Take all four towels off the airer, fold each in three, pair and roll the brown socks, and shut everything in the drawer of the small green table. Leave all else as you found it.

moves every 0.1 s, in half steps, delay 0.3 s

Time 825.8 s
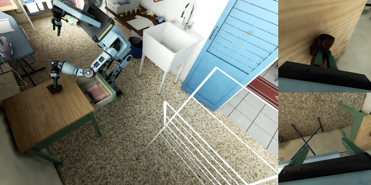C554 R308712578467591474563500423110e312692662 L334762441501566425520426435014e409738471

L500496498500500498507
L500496498500500500504
L500496498
L500494498500500500511
L500492498
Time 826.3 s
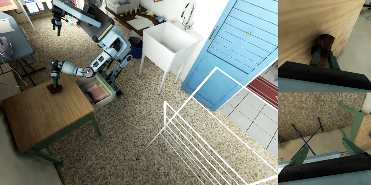C554 R308712578467591474563500423110e312692662 L333763442502564423519424438022e408738472

L500492500500500500503
L499492508504500502500
L496492517506500501500
L494492519506500501500
L492494519506500501505
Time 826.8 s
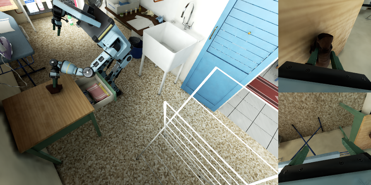C554 R308712578467591474563500423110e312692662 L333761442502564423519424438039e408737472

L492492521506500503500
L494492521506500503500
L494492521506500501500
L494492519508500501508
L495488511514498503500
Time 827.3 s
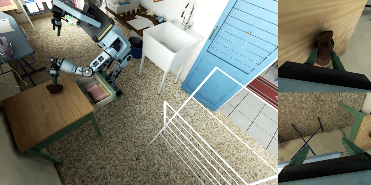C554 R308712578467591474563500423110e312692662 L332759447501569427521429433044e406737473

L498484504519498504506
L500480502521498504500
L500480502523498504507
L498478502523498504500
L500478500521498504505e497480488
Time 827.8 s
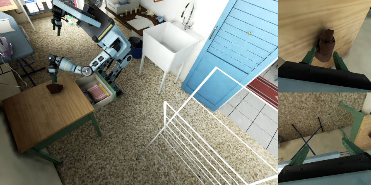C554 R308712578467591474563500423110e312692662 L331756451499577436523438425058e404736474

L500480500521496504500e499470476
L500482500523496504509e501468474
L501488494525498505500e504480479
L505494485527498505509
L508500483529496505500
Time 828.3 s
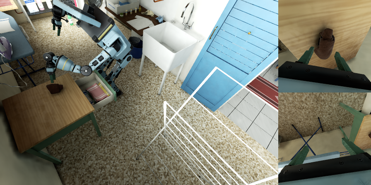C554 R308712578467591474563500423110e312692662 L331750451498588453527455415076e404731471

L508500481529496505509
L506500481529498505500
L506498483526498503509
L506498483526496503500
L507496485527496505500
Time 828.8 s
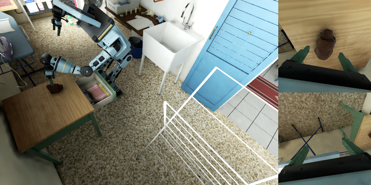C554 R308712578467591473563500423110e312692662 L332749447495597477531480407097e405727467

L503498490517498504500
hold
L500500500
hold
hold
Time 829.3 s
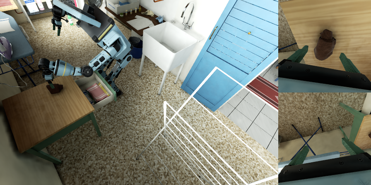C554 R308712578467591474563500423110e312692662 L333748443492600497533500406106e406725465

hold
L500512498500502498500
L500522498502504496503
L500526496502504496500
L500526496502504498504
L500526498502506498500
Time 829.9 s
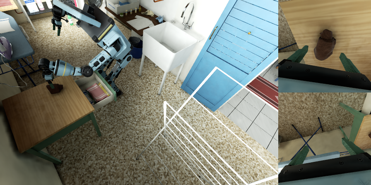C554 R308712578467591474563500423110e312692662 L333749443492600497533499406106e406725465

L500526498502506498500
L500528498
L500530498
L502532500
L502532500
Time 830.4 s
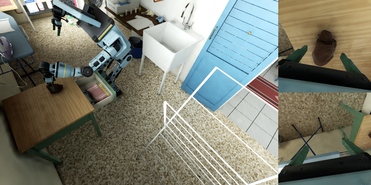C554 R308712578467591474563500423110e312692662 L333756443495600499528500404110e406726466

L500530500
L500530500
L500532500
L500530500
L500518500
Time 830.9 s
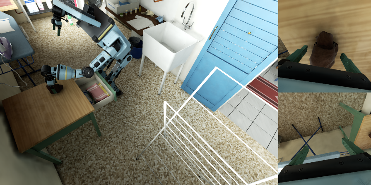C554 R308712578467591474563500423110e312692662 L333764442495600499528500404110e407730467

hold
hold
hold
L500500500500500498497
hold
L498500502500500500497
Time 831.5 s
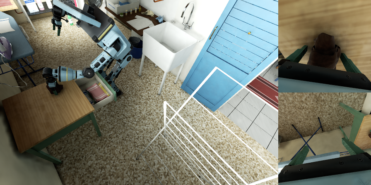C554 R308712578467591474563500423110e312692662 L333770442495600499528500404110e408732467

L500500500
L500500500500500500497
hold
L500500500500500500497
hold
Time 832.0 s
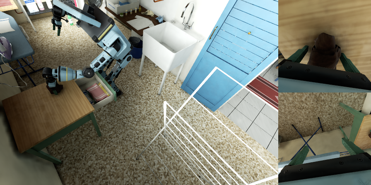C554 R308712578467591474563500423110e312692662 L333770442495600499528500404105e407732468

L500500500500500500497
hold
L500500500500500500497
hold
L500500500500500500497
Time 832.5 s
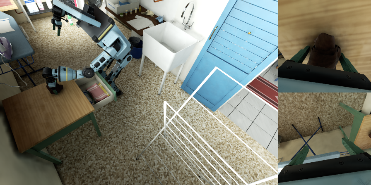C554 R308712578467591474563500423110e312692662 L333770442495600499528500404096e407731468

hold
L500500500500500500497
hold
L500500500500500500497
hold
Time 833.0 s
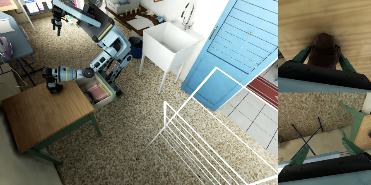C554 R308712578467591474563500423110e312692662 L333770442496600499528500404090e407731468

L500500500500500500497
hold
L500500500500500500497
hold
L500500500500500500497
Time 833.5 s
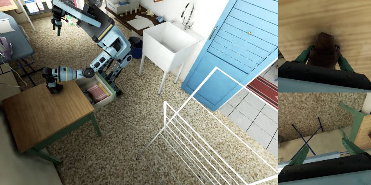C554 R308712578467591474563500423110e312692662 L333770442495600499528500404081e407731468

hold
L500500500500500500497
hold
hold
hold
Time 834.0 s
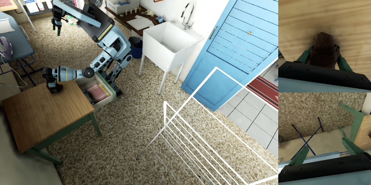C554 R308712578467591474563500423110e312692662 L333770442495600499528500404075e407731468

L500500500500500500497
L500500500500500500496
hold
L500500500500500500497
hold
L500500500500500500497
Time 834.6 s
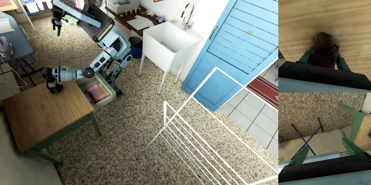C554 R308712578467591474563500423110e312692662 L333770442495600499528500404068e407731468

hold
L500500500500500500497
hold
hold
L500500500500500500497
